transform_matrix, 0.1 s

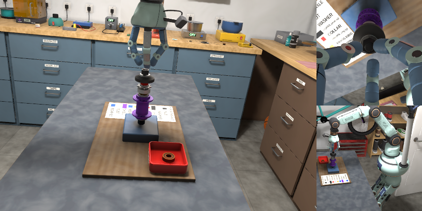R 562 94 1085, 0 0 -100, -87 -50 1, 20, tips 0 -19 146, 17 5 146, -12 13 146. Base. Camera 606 -622 1271, 0 92 -40, 99 4 9
matrix: 0.500 -0.866 -0.005 0.562 -0.866 -0.500 -0.002 0.094 -0.001 0.005 -1.000 1.085; gripper: 0.020; thumb: 0.000 -0.019 0.146; index: 0.017 0.005 0.146; middle: -0.012 0.013 0.146
base: 0.000 0.000 0.000

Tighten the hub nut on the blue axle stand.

matrix: 0.515 -0.857 -0.007 0.551 -0.857 -0.515 -0.006 0.092 0.001 0.009 -1.000 1.129; gripper: 0.062; thumb: 0.000 -0.045 0.146; index: 0.040 0.021 0.146; middle: -0.038 0.024 0.146
